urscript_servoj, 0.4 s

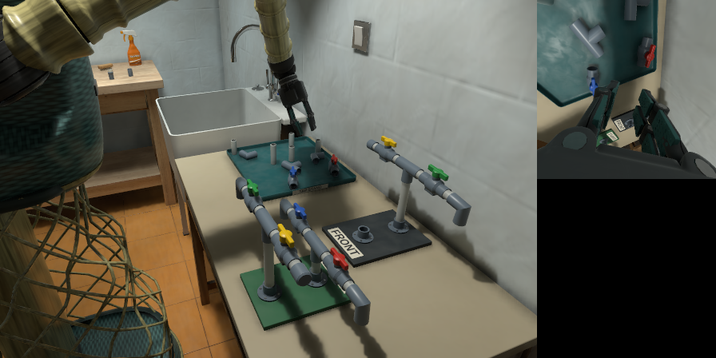R joints 115 -5 38 86 107 64 18, 801 50 190, 21 -41 -89, 80 -45 40, 35. Torso joints 753. Base. Camera 278 -1031 653, 30 82 -48, 94 -35 -2
servoj([2.0120, -0.0896, 0.6606, 1.4926, 1.8645, 1.1134, 0.3065])
rq_move(175)
set_torso([0.753])
set_base([0.000, 0.000, 0.0000])

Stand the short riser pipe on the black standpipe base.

servoj([1.9260, -0.0486, 0.7973, 1.4616, 1.9807, 1.0347, 0.3516])
set_base([0.000, 0.000, 0.0002])
